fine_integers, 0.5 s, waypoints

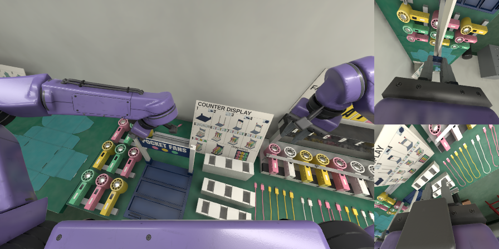R 358 -331 372, 0 0 -100, -71 -71 0, 24. L 403 192 322, 15 59 -79, -97 26 1, 22. Base. Head 0 54. Camera 123 0 761, 58 0 -81, 0 -100 0
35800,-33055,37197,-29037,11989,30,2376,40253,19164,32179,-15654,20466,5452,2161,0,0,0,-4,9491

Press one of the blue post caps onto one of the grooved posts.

35819,-33061,37185,-29035,11989,34,2376,40608,19279,31345,-15625,20394,5399,11,-2,0,0,2,9484
